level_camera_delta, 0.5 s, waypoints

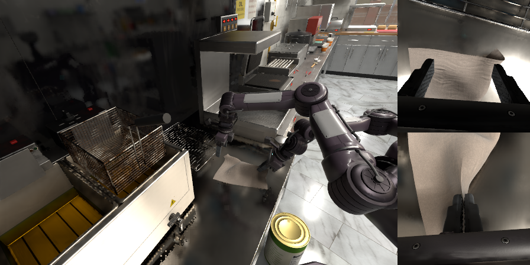R 248 665 660, -52 82 24, 42 0 91, 3. L 73 614 756, -12 99 7, 47 0 88, 76. Camera 720, -4 55 83, 100 7 0

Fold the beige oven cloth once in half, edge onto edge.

R501503498500506500502 L524556493497505494494
